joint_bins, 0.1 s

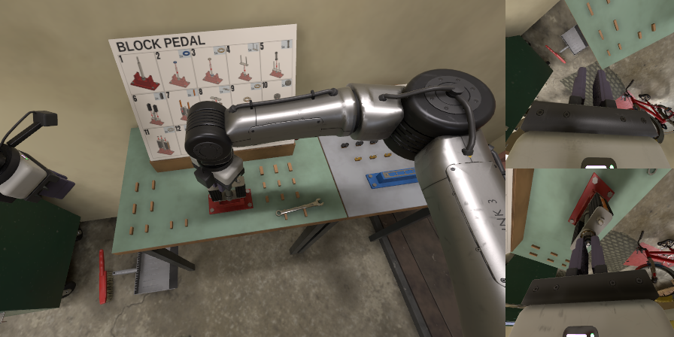R joints 96 14 -98 101 95 -83 130, 462 27 150, 0 0 -100, -70 -72 0, 9. L joints 109 69 -106 115 96 -79 5, 470 345 203, 13 -11 -98, -65 -76 0, 15. Torso joints 273. Base. Head -8 60. Camera 226 -10 605, 49 -7 -87, -14 -99 0

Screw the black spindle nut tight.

128 127 127 126 129 129 168 20 128 128 128 128 128 128 128 41 129 128 128 128 128 128
